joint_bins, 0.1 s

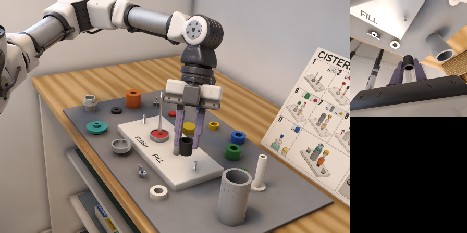R joints -42 100 82 114 56 81 62, 597 -192 150, -29 -30 -91, 71 -70 0, 27. Torso joints 597. Base. Camera 161 -782 595, 50 73 -47, 84 -53 7

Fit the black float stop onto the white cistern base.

125 127 124 120 125 140 144 51 128 128 128 128
